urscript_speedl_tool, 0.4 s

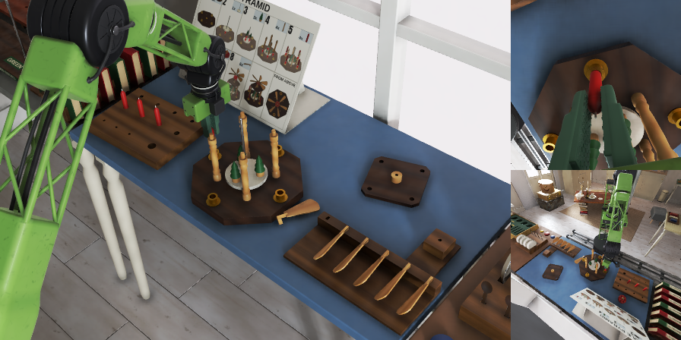R -176 1095 1300, 0 100 0, 69 0 72, 12. Base. Camera 1950, -4 68 73, 100 6 0

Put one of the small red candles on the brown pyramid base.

speedl(in_tool([-0.004, -0.002, 0.024, -0.01, -0.03, 0.00]), a=5)
rq_move(255)
set_base([0.000, 0.000, 0.000])
